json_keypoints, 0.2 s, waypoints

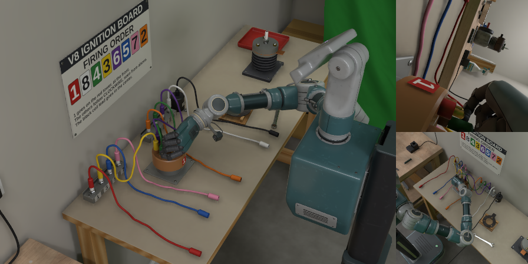R 562 -25 108, 81 48 -35, -50 86 2, 3, tips 17 34 106, 20 59 108, 7 45 63, -10 43 56, -22 42 51. Base. Camera -128 1003 1209, 36 -68 -64, -88 -48 0
{"arm": {"points": [464.7, -81.8, 149.8, 567.4, -34.4, 108.2, 556.0, -14.7, 108.6], "thumb": [17.1, 34.1, 105.7], "index": [19.6, 58.6, 107.9], "middle": [6.6, 45.0, 62.6], "ring": [-9.8, 43.1, 56.0], "little": [-21.9, 42.2, 50.9]}, "base": [0.0, 0.0, 0.000]}

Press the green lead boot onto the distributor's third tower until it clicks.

{"arm": {"points": [462.9, -82.7, 149.8, 565.8, -35.6, 108.2, 554.1, -15.4, 108.6], "thumb": [17.1, 33.1, 105.7], "index": [19.6, 59.6, 107.9], "ring": [-10.1, 42.6, 55.8], "little": [-21.3, 41.8, 51.2]}, "base": [-0.7, 0.1, 0.000]}
